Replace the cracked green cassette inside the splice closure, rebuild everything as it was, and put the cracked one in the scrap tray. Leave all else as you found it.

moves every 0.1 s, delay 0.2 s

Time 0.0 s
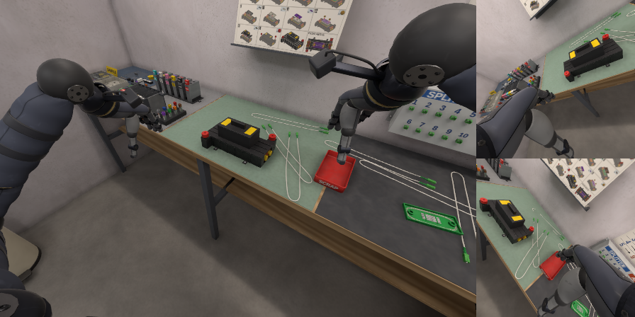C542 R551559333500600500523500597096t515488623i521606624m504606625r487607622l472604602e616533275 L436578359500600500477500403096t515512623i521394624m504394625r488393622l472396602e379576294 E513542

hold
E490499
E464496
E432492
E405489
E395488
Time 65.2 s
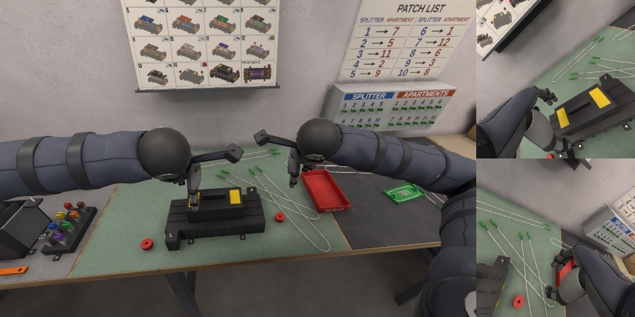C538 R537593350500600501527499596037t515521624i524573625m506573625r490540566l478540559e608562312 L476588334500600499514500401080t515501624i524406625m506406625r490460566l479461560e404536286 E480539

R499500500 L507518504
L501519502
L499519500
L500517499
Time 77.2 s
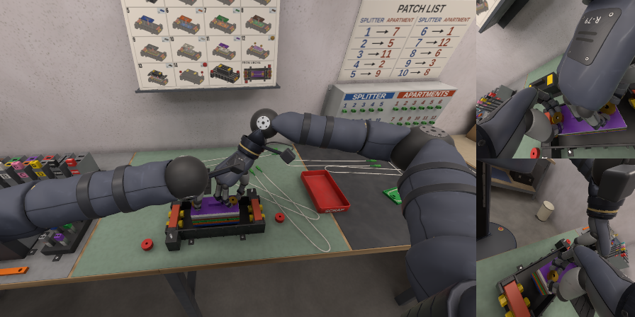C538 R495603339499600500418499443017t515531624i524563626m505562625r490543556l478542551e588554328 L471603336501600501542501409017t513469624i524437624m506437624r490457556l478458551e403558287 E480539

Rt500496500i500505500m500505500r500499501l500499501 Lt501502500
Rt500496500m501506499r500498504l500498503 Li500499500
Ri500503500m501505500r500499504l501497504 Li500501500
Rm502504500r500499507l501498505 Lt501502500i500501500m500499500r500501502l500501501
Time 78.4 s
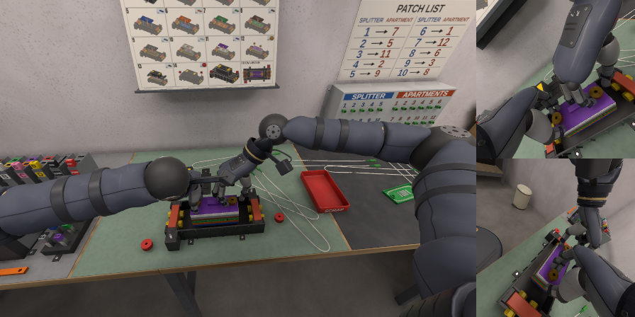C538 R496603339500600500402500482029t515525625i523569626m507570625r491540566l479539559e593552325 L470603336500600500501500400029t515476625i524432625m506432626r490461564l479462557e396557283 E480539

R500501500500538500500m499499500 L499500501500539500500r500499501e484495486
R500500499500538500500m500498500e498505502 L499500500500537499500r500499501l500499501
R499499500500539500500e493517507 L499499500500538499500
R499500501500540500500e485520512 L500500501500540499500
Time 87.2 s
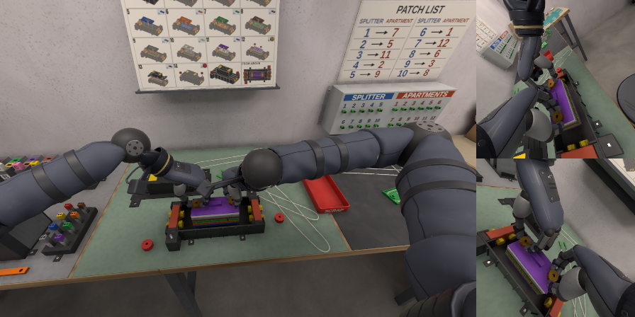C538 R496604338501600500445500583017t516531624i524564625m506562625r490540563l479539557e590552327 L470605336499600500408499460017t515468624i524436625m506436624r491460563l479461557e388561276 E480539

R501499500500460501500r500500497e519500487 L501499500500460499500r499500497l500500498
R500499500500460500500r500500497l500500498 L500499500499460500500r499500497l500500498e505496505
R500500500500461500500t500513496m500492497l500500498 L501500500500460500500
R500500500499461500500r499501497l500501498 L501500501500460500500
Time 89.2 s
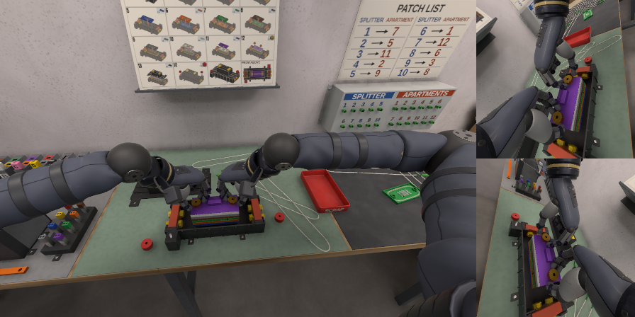C538 R496603338500600500420500560026t515527624i524569625m506567624r490540559l479540554e597553322 L470603336500600500427500432028t515475624i524431626m506432625r490461563l479462556e386555275 E480539

R499500500500545500500l500500502 L500500501500545500500r500500502l500499501
R499500500500547500500t500503501i500495500m500495500r500500506l500501504 L500500501500547500500t500495500i500506500m500504501l500499502
R499500500500550499500t500505500 L500500501500550500500
R499500500499543499500t500506500i500494500m500495500e453496515 L500500500500543500500i500506500m500504500
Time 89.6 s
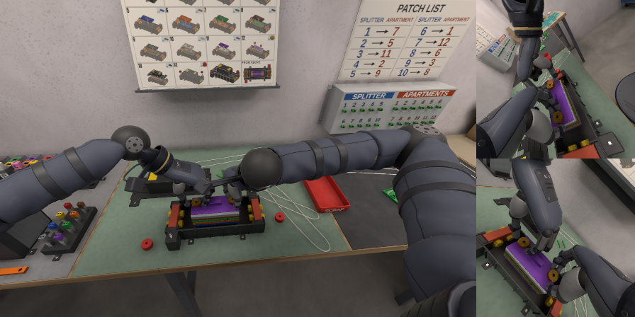C538 R495603338499600500482500598027t515525625i524568626m506568625r490540562l479538557e580554331 L470603336500600500400500499027t515474624i524432626m506432625r490460566l479461559e394562281 E480539

R499500500500524499500t500501500i500499500m500499500 L500500500501524500500t500496500i500501500m500505500
R500500499500499499500t500505498i499498499m500498499r500500499 L500500499501498500500t500498499i499503499m500502499
R501501499499471500500t502513496i499495498m500495497r500500497l500500498 L499500499500471501500t500492498i499506498m500504498r500500498l500500498
R501500500500454500500t502518494i499491497m499492496l501500497e547496484 L499500499500455501500t501487496i499508497m500505497r500500497l501500497
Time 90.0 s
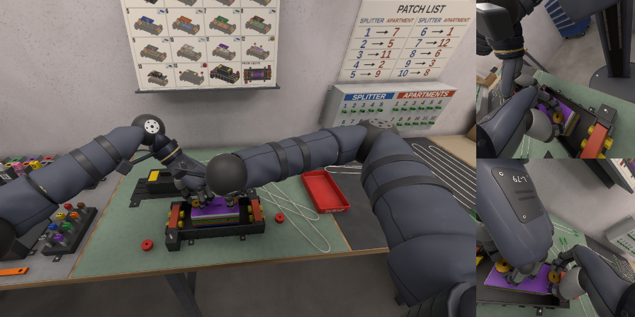C538 R495603338500600500517500599020t515529625i524564625m506564625r490540566l479539559e569554335 L470603336501600500406501533019t515470624i524436626m506436626r490460566l479461560e402564286 E480539

R501499500501451500500r500500497 L500500499500450500500t502486496i499509497m500508497e467492476
R501499500500452500500t500516495r500500497l501501497 L500500500500451499500t503484495i498509497m500508497r500500497l501499497
R501499500500455500500m500492497r500500497 L500499500501455499500r500500497
R501499500500458501500t499515495r500500497l500500498 L500499499501458500500l500500498
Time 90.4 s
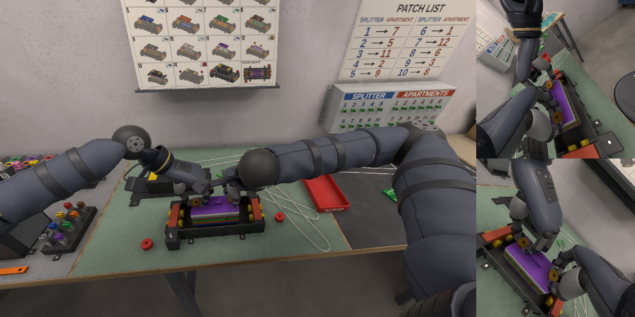C538 R495603338500600500458500591016t517532624i524563625m505563624r490540563l479539557e584552330 L470603336500600499404499473016t514468624i524438625m506437625r490460563l479461557e391562279 E480539

R500500500500459501500r500500497l500500498 L500500500500459500500r500500497l500500498
R500499500500459501500 L500500500500460500500l500500498
R500499501500459501500i498491497r500501497l500501498 L500499500500460500500
R500500501500459500500 L501499500500459500500r500499498l500499498
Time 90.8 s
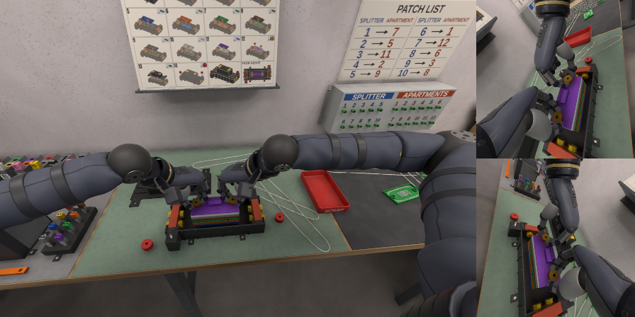C538 R496603338500600500409500541016t515532623i524563625m506563625r491540559l479540553e598553322 L470603336500600500444500417016t515468624i524437625m506437625r491460560l479460554e387555275 E480539

R500499501500459500500 L500500500500459500500
R500499501499457500500r499501499l500501499e485517510 L500500500500457500500
R500500501499452500500 L501500501500452500500t502487496i499508498m500506498r499499498l500499499
R500500500499458501500t500508498i499495499m500495499r500501500 L501499501500457500500t501493498i499504499m500503499r500499499
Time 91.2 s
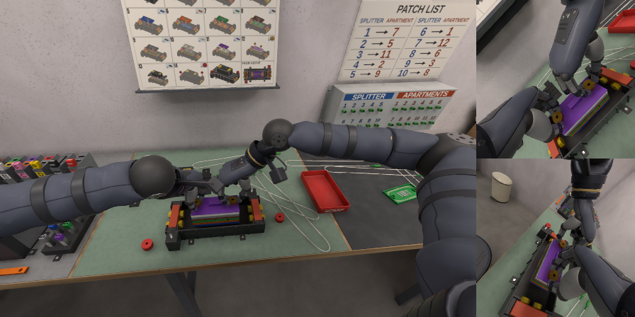C538 R496603339500600501401501488016t515532623i524563625m506563625r491541557l479541552e596554323 L470603336500600500495500400016t515468624i524437625m506437625r491459558l479459552e392555280 E480539

R500499500500476501500t500501500i500499500m500499500r501499500l500499501 L500499500500476500500t500499500i499500500m500501500r500500501l500500501
R500499500500491500500t500499500i500501500m500501500 L500500500500492500500t501500500i500498500m500498500l500501501
Rt500498500i500502500m500503500 L500500499500498500500t501502500i500496500m500497500r500501501
Rt500497500i500503500m500503500 Lt501503500i500496500m500496500
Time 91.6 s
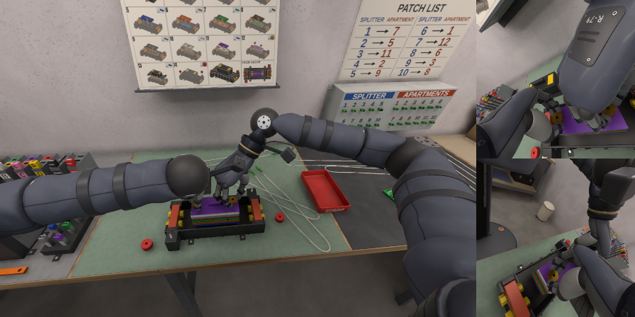C538 R496603339499600500419499442018t516531624i524564625m505565625r491541557l478540552e587560328 L470603336501600500543500410019t514471624i524437625m506436625r491459558l478459552e404555288 E480539

Rm500502500
L500500500i500498500m500498500r500500501l501500501
Lt500502500i500498500m500499500r500500504l501501504
R500500499500510500500 L500500500500510500500m500499500r500501504l500501503
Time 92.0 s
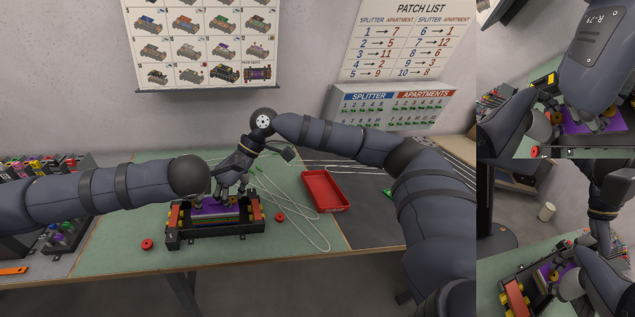C538 R496603339500600500419499442023t516529624i524567625m505567625r491540557l478540552e587560328 L470603336500600500543500410025t515473624i524433625m506433625r491460558l478459552e404555288 E480539

R500500499500531499500 L500500500500531500500l500501503e475496485
R501500499500545499500 L499499499500545500500t500501500r500500502l500500503
R500499499501546501500m500501500 L499498498500546500500r500500502l500500502
R499499499500543501500 L499500499500543500500l500500502
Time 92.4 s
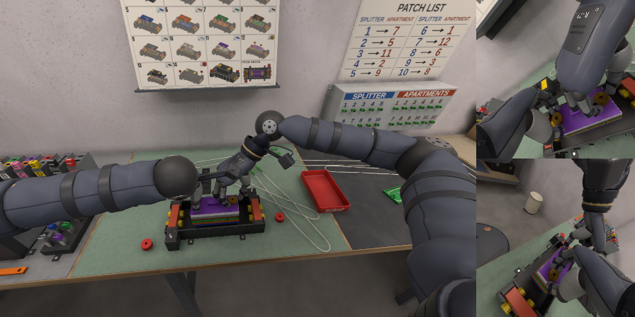C539 R496603339501600500405501469024t516528624i524567625m505567625r491540557l478540552e591559326 L470603336500600500514500401028t515474624i524431625m506432625r491461562l478460556e399554285 E480539

R499500499499541500500t500498500i500501500r500499502l501500502 L499500501500542499500r500500502e480496483
R500500500500541500500m501501500r499501505l501498503 L499500501500541499500r499499502l501501502
R500500500500541500500t500497500i499501500r499500505l501499505 L499499501501541499500
R499500500500541500500r499499504 L499500500500541499500
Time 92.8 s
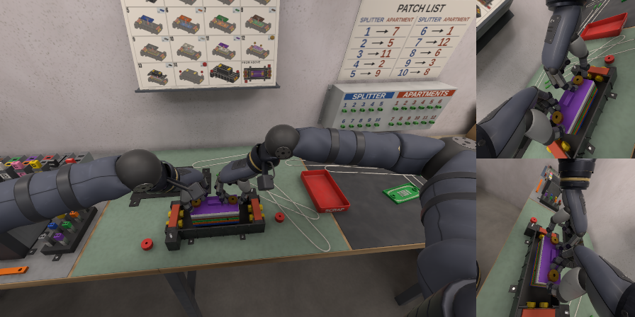C538 R496603338500600500405500532025t515527624i524568625m506568625r491540558l479540553e598556321 L470603336500600499451499413028t515475624i524431625m506432625r491460564l478460559e388554276 E480539

R499500500500541500500r500500502l500500503 L499499501500540499500
R499500500500543500500r500500502 L500500502500543500500e513525510
R499500500500546500500r500500502l500500502 L501500501501546500500e522530516
R499500501500549500500t500504500i500495500m500496500r500500503 L500501500500549500500t500496500i500505500m500505500
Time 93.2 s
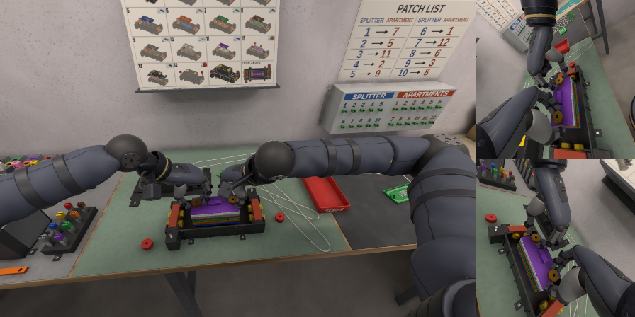C538 R496603338500600500449500586028t515525624i523568625m506568625r490540563l479539558e589556327 L470603337500600500406500465029t515475624i524431625m506432625r490460566l479461560e389560277 E480539

R499500500499551499500e445494520 L499500500500551500500
R500500500500542499500i500495500m500496500e455485515 L501500500500542500500t500496500i500505500
R500499500501522499500t500503500i500496500m500495500 L501500500501522500500t500496500i500499500m501500500
R500500499500496499500t500498500i500499500m500499500 L500500499501495500500i500499500m500499500
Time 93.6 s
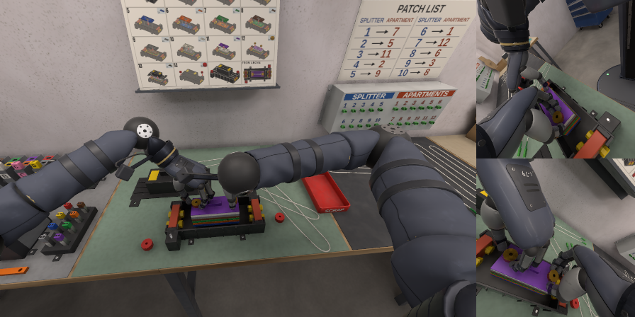C539 R495603338499600500510500599021t515528624i524564626m506565625r490540566l479539560e574556333 L470603336501600499404501528022t515472624i524435626m506436625r490460566l479461560e399566284 E480539

R501500499499469499500t500504499i500497499m500499499r500501499l500500499 L499500499500468501500t500499499i500503499m500502499
R501500499499453499500t501509498i499495498m500497498r500500497l501500497e548495484 L499500499500454501500t501492497i499507498m500505498r500500498l500499498e466498477
R501500499500450500500t501513497i499493498m500495498 L500500499500451500500t502486495i499510497m500509497r500500497l500500497
R501499500500452501500t501515496i499492498m499494498r500500497 L500499499500452499500t502484495i498509498l501500497
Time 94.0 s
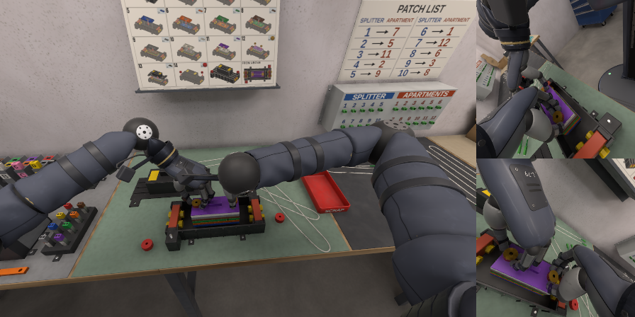C538 R496603338500600500491500600019t516529624i524563625m506563625r490540566l479539559e574553333 L470603336500600500400500508020t515470624i524435625m506436625r490460566l479461560e399566283 E480539

R501500500500455501500t500515495i499490497m499493497r500500497l501500497e537500479 L500499499501455499500m499508497r500500497l501500497
R501500500500457501500r500500497 L500499499501457500500r500500497e489490491
R501500500500458501500t500516495i498488496m500492497r500500497 L500499499500458500500l500500498
R501499500500458501500r500500497l500500498 L501499500500459500500i499509497r500499497l500500498
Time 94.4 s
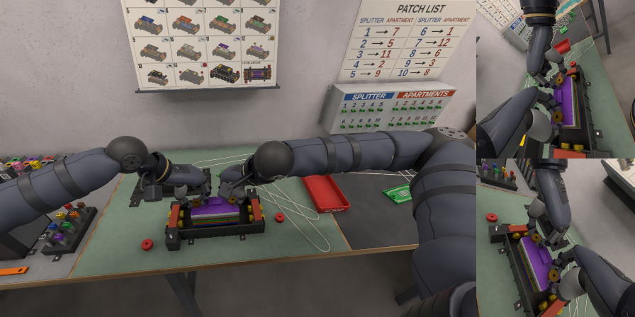C538 R496603338500600500423500564017t516531623i524563626m506563624r490540561l480539555e595553323 L470603336500600500424500436016t514468623i523436625m506437625r490460561l479461556e386561275 E480539

R501499500500459500500 L501499500500459500500
R500500500500459500500 L501499500500459500500r500499497l500499498
R500500501500459501500m500491497r499501498l500501499 L501499500500459500500
R501500501499456501500e483513511 L501499500500456500500t503488497i499507498m500506498r500499498l500499498
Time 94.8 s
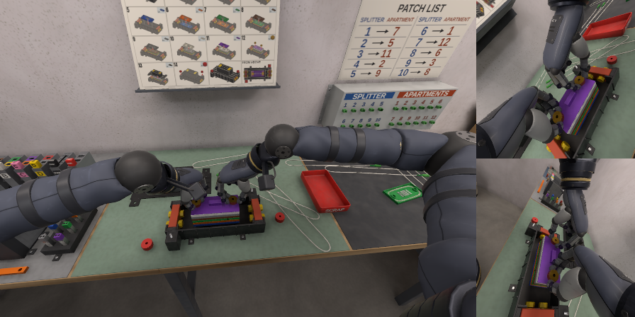C538 R496603338501600500401501516016t516531624i524563625m506563625r491540559l479539553e598553321 L470603336500600500468500405016t514468623i524437625m506438625r490459559l479461554e388559276 E480539

R501500501499452500500t501515496i498490497m500492497 L501500501500451500500t503487496
R500499500500461500500t500507498i499495498m500496498 L501499501500461500500t501494498i499504499m500503499e531498520
R501500500500480500500t500499500i501500500m499500500r501499501l500499501 L501499500500480501500t500499500i500499500m500499500r500501501l500500501
R501500500500507500500t500498500i500501500m500502500 L500499500499507501500t500501500i500498500m500498500
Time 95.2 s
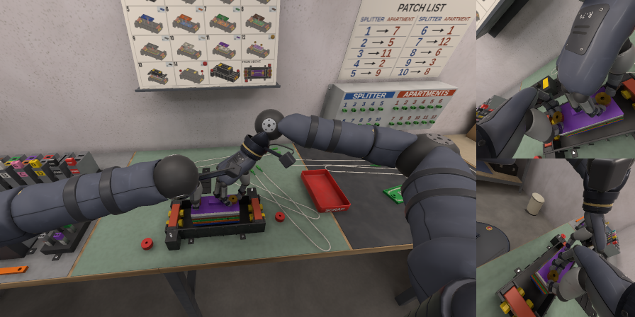C539 R496603339500600500415500447017t515531624i524563625m506563625r490540557l479540552e588558327 L471603336501600501538500407017t514469624i524437625m506438625r490458557l478459552e403559287 E480539

R501500499500534500500t500497500i500502500m500503500 L500500500499534500500t500502500i500496500m500497500
R501499499500546500500t500496500i499504500m500503500 L499500499500546500500t500502500i500496500m500496500
R500499500500545500500t500498500 L499500499500545500500m500497500e469500477
R499500500500542500500t500499500 L500500500500542499500t500501500m500498500r500500502l500500501
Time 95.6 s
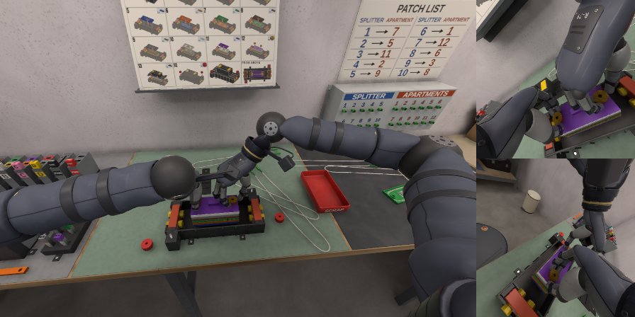C538 R496603339500600500404500472022t515528624i524565626m506567625r491539558l478539553e592557326 L470603336500600500511500401022t514472624i524434625m506435625r490459558l478459553e399559285 E480539

R499500499500541501500i500501500 L500500501500541499500t501502500m500498500r500500503l500500503e480496483
R500499499500540501500t500499500m500501500r499500503l500500503 L499500500500541499500l500500503
R500499499500541500500 L499499500500541499500t501502500r500500502l500500503
R499500500500542500500t500498501 L499500501500542499500r500500502l501502503
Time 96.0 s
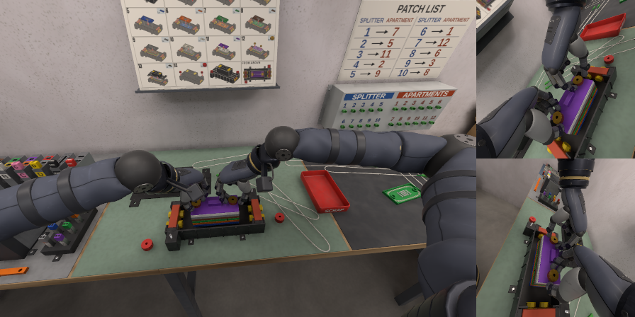C538 R496603338500600500406500534026t515527624i524568626m506567625r491539558l478539553e598554321 L470603336499600500450500413026t514473624i524432625m506432625r490459560l478460555e388559276 E480539

R498500501500542500500r500501504l501500502 L500500501500542499500r500500502l501501503
R499500501500544500500 L500500501500543500500r500500502l501501503
R499500500500546500500t500502500i500498500m500499500r500501504l501500503 L500500501500545500500r500500504
R499500499500548500500t500506500i500494500m500495500 L500500500500548500500t500497500i500505500m500504500
